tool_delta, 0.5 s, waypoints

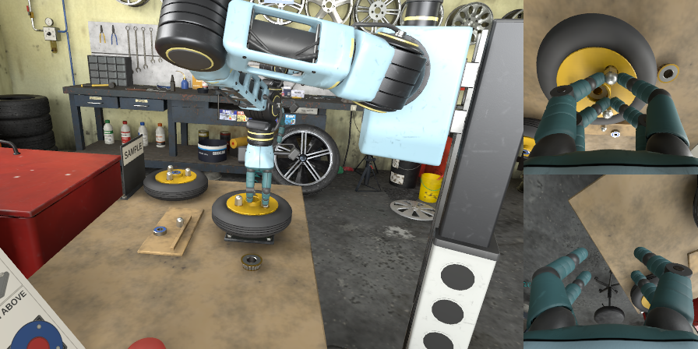R 37 256 1047, 0 100 0, -49 0 -87, 58, tips 18 -37 131, 19 37 131, -19 37 131, -19 -37 131. L 6 322 741, 0 100 0, 2 0 -100, 13, tips 19 15 131, 19 -14 131, -19 -7 128, -19 6 128. Base. Camera 426, 2 34 94, 100 -5 0

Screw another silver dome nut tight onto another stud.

R500500500500500500501t500499500i500500500m500500500r500499500 L501503499500500485513t500507500i500492500m500491501r500510501 B500500500
